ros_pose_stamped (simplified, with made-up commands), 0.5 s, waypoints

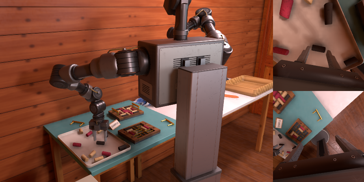R 380 -181 352, 0 0 -100, -27 -96 0, 110. L 394 310 43, 0 0 -100, -58 -82 0, 55. Base. Camera -851 641 766, 86 -40 -32, -43 -90 -1
right_pose: {position: {x: 0.3800, y: -0.1806, z: 0.3521}, orientation: {x: -0.991, y: 0.135, z: 0.000, w: 0.002}}
right_gripper: {position: 0.1100}
left_pose: {position: {x: 0.3937, y: 0.3101, z: 0.0426}, orientation: {x: 0.953, y: -0.303, z: 0.000, w: 0.002}}
left_gripper: {position: 0.0549}
base: {forward: 0.0000, left: 0.0000, turn_left: 0.000}

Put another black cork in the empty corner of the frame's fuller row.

right_pose: {position: {x: 0.3801, y: -0.1807, z: 0.3521}, orientation: {x: -0.991, y: 0.135, z: 0.000, w: 0.002}}
left_pose: {position: {x: 0.3939, y: 0.3101, z: 0.0340}, orientation: {x: 0.954, y: -0.300, z: 0.000, w: 0.002}}
left_gripper: {position: 0.0374}
